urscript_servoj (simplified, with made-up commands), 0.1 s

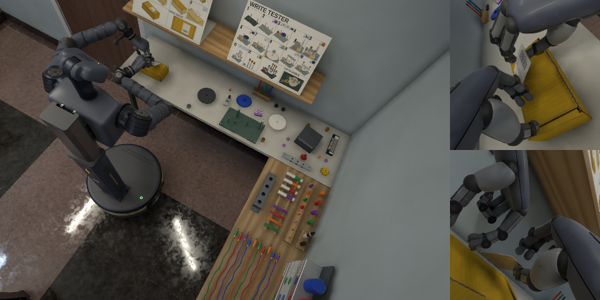R joints 46 -1 -80 94 -49 -107 63, 547 38 912, 71 -43 -56, 62 -1 79, 15, tips 15 32 124, 24 61 126, 6 62 125, -10 40 66, -22 40 59. L joints 67 37 -63 81 97 -70 -53, 586 118 881, 8 -4 -100, -5 100 -5, 29, tips 15 -24 124, 24 -69 126, 6 -68 125, -10 -40 66, -21 -39 60. Torso joints 627. Base. Camera -409 -750 2324, 42 9 -90, 44 -89 12
right: servoj([0.7951, -0.0255, -1.3980, 1.6329, -0.8619, -1.8591, 1.1056])
right: rq_move(216)
right: set_thumb([0.015, 0.032, 0.124])
right: set_index([0.024, 0.061, 0.126])
right: set_middle([0.006, 0.062, 0.125])
right: set_ring([-0.010, 0.040, 0.066])
right: set_little([-0.022, 0.040, 0.059])
left: servoj([1.1683, 0.6377, -1.0947, 1.4129, 1.6999, -1.2284, -0.9202])
left: rq_move(178)
left: set_thumb([0.015, -0.024, 0.124])
left: set_index([0.024, -0.069, 0.126])
left: set_middle([0.006, -0.068, 0.125])
left: set_ring([-0.010, -0.040, 0.066])
left: set_little([-0.021, -0.039, 0.060])
set_torso([0.627])
set_base([0.000, 0.000, 0.0000])

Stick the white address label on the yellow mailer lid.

right: rq_move(218)
right: set_middle([0.006, 0.061, 0.125])
right: set_little([-0.021, 0.040, 0.059])
left: rq_move(179)
left: set_thumb([0.015, -0.025, 0.124])
left: set_index([0.024, -0.068, 0.125])
set_base([0.000, 0.000, 0.0001])
